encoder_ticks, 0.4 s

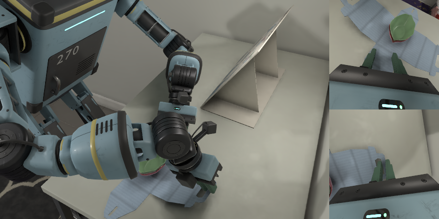R joints 96 34 -66 78 -111 70 -48, 671 -184 873, 36 28 -89, 93 -9 35, 10. L joints 74 17 -60 98 -123 59 -11, 513 -82 837, 22 -71 -67, -96 -29 0, 45. Torso joints 393. Base. Camera 783 -577 1443, -39 66 -64, 86 51 0
3145,2432,1299,2937,789,2848,1497,10,2891,2238,1371,3158,651,2721,1922,45,393,0,0,2048

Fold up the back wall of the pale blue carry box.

3103,2526,1294,3161,587,2753,1633,8,2890,2235,1365,3149,648,2724,1921,45,393,0,0,2048
